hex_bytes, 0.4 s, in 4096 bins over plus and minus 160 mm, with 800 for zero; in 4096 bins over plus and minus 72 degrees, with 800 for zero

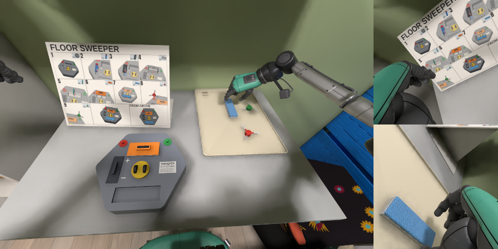R 220 386 495, -4 94 34, -100 -2 -4, 33, tips 15 14 124, 15 80 125, 7 44 74, -10 41 66, -21 39 59. L -353 163 209, 0 100 0, 13 0 -99, 96, tips 15 12 123, 21 -106 124, 4 -106 125, -13 -107 122, -28 -104 102. Base. Head -7 37. Camera 448, 2 75 66, 100 -2 0

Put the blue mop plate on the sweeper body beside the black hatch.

8B683F90E8007F27FFC0980B8387FA8077C07F98008008008008008007FD80E7FA800800800800800800000800800800800800800800800800800800800800800800800800800800800
